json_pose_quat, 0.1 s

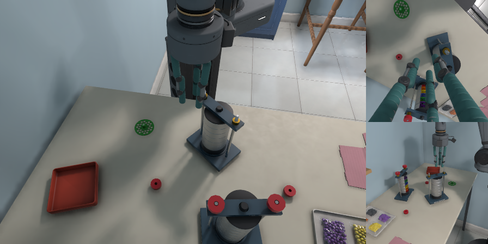R 359 -327 244, 0 -2 -100, -58 81 -1, 33. Base. Camera 668 -539 657, -50 30 -81, 54 84 -2
{"arm": {"position": [0.359, -0.327, 0.244], "rotation": [0.003, 0.306, -0.952, 0.008], "gripper": 0.033}, "base": [0.000, 0.000, 0.000]}

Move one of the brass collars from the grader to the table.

{"arm": {"position": [0.349, -0.295, 0.268], "rotation": [0.006, 0.311, -0.951, -0.001]}}
